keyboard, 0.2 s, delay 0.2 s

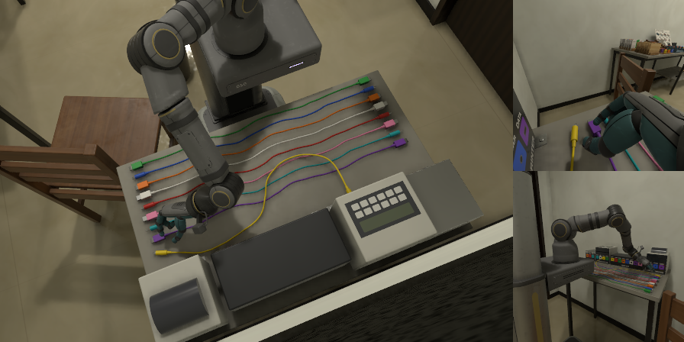R -259 926 181, -30 75 -59, -89 1 46, 13, tips 12 21 104, 12 57 106, 5 36 62. Base. Camera 974, -5 94 35, 100 5 0

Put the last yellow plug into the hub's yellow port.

-
